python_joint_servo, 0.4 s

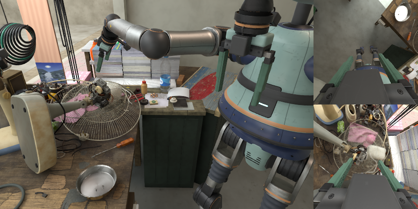R joints 97 6 86 97 91 62 131, 293 -679 349, 1 -51 -86, -84 -47 27, 80. L joints 129 12 -94 91 128 -94 79, 348 -2 483, 0 0 -100, 0 -100 0, 80. Torso joints 391. Camera 786 185 723, -59 -61 -53, -72 70 1
right.servo_j([1.689, 0.101, 1.510, 1.701, 1.590, 1.086, 2.293])
right.gripper.move(0.080)
left.servo_j([2.250, 0.209, -1.639, 1.591, 2.235, -1.636, 1.380])
left.gripper.move(0.080)
torso.move(0.391)

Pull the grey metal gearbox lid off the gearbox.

right.servo_j([1.544, 0.071, 1.603, 1.725, 1.786, 0.912, 2.605])
left.servo_j([2.249, 0.209, -1.640, 1.593, 2.234, -1.634, 1.381])
torso.move(0.392)
